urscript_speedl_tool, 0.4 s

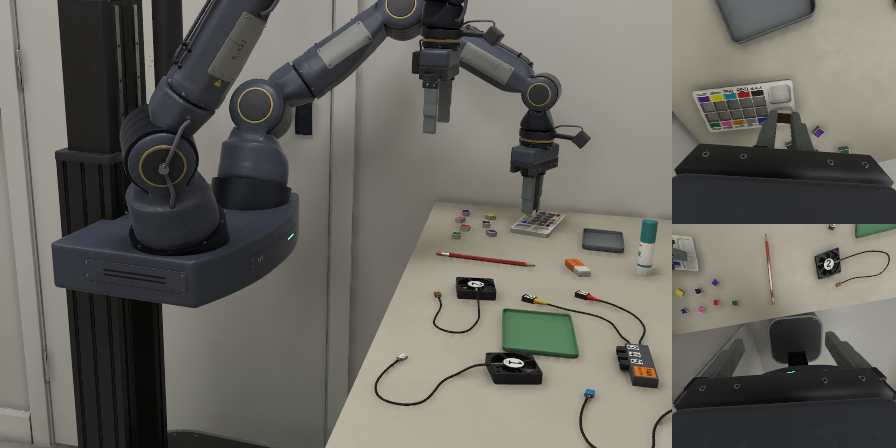R 175 225 1368, 0 100 0, -31 0 -95, 110. L 392 419 1546, 0 100 0, -64 0 -77, 18. Camera 475, 1 29 96, 100 -2 0

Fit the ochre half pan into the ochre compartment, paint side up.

speedl(in_tool([0.000, -0.001, 0.000, 0.00, 0.00, 0.00]), a=5) # right
rq_move(0) # right
speedl(in_tool([-0.040, -0.145, 0.027, 0.00, 0.00, -0.41]), a=5) # left
rq_move(225) # left
